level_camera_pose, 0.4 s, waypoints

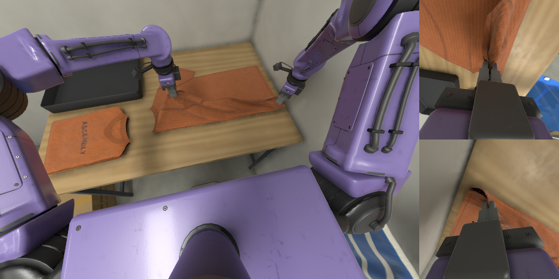R 331 526 436, -1 100 4, -57 2 -82, 4. L -152 452 415, -1 100 7, 19 7 -98, 8. Base. Head -12 66. Camera 1425, 0 91 41, 100 0 0
R583632359499600504443502418004 L462613354499600507519507402008 B500500500 E500500

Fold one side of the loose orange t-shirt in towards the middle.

R585629353499600501466501406000 L465606339499600506519506402005 E502496
